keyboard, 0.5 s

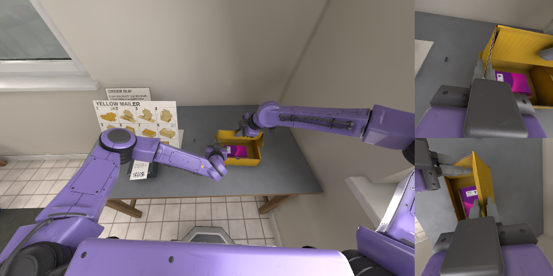R 147 508 435, -34 88 34, 5 -34 94, 17. L 49 575 426, 9 39 92, 100 1 -10, 6. Base. Camera 695, 0 78 62, 100 0 0

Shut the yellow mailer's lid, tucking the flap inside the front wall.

R> x1 L> z24
